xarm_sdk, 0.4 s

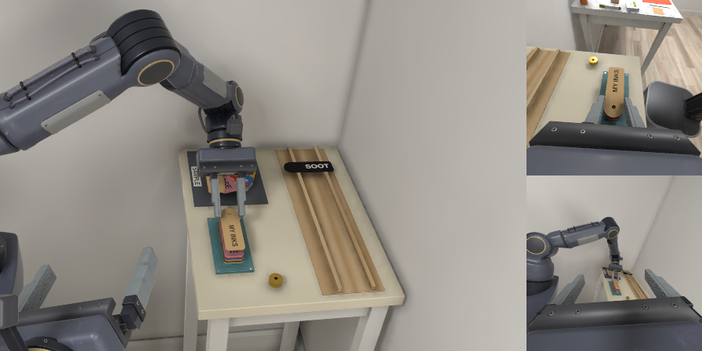R 371 -81 343, 5 100 -7, 92 -1 38, 110. L 484 372 53, 19 -73 -66, -97 -25 -1, 35. Base. Camera 525 -519 825, 1 80 -61, 99 6 10
right.set_servo_cartesian([370.9, -81.5, 342.9, 100.3, -67.0, 167.9])
right.set_gripper_position(850)
left.set_servo_cartesian([483.7, 372.2, 52.8, -179.5, -48.8, -76.2])
left.set_gripper_position(272)
base.move(0.0, 0.0, 0.0)

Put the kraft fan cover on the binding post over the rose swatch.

right.set_servo_cartesian([371.1, -81.5, 342.9, 100.2, -66.9, 168.0])
left.set_servo_cartesian([483.4, 372.2, 44.5, -179.4, -48.8, -76.2])
left.set_gripper_position(209)
